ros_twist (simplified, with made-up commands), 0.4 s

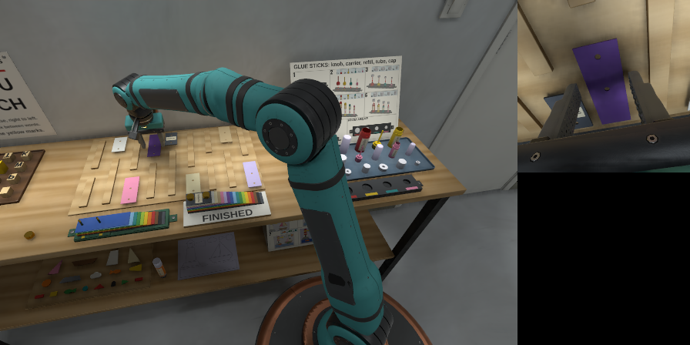R 741 480 818, 17 -2 -98, 8 100 0, 54. Camera -89 344 1448, 67 -21 -71, -27 -96 2

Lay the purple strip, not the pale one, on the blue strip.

twist: {linear: {x: 0.000, y: 0.001, z: -0.020}, angular: {x: 0.02, y: 0.00, z: 0.00}}
gripper: {position: 0.040}
